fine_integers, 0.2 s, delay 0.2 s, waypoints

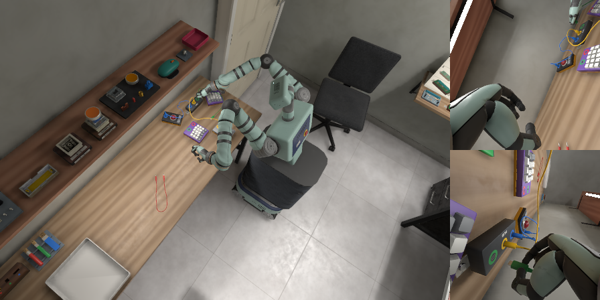R 706 77 82, 77 8 -63, -3 100 8, 3, tips 15 28 90, 15 49 91, 5 38 53. L 394 513 242, 38 24 -89, -92 23 -33, 14, tips 14 -21 90, 14 -58 91, 5 -36 62. Base. Camera 35 1025 1533, 18 -44 -88, -82 -56 12
70566,7748,8177,76,22609,1088,277,1536,2793,9023,1542,4888,9146,540,3771,5306,39405,51286,24157,-17022,20653,-749,1424,1392,-2052,9030,1420,-5833,9132,546,-3640,6208,0,0,0

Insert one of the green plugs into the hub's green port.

70817,8057,7519,55,22592,1103,0,1537,3491,8724,1624,4191,8841,540,3773,5296,39338,51324,24167,-16983,20641,-769,1411,1371,-2055,9030,1414,-5801,9110,547,-3642,6219,10,-58,3
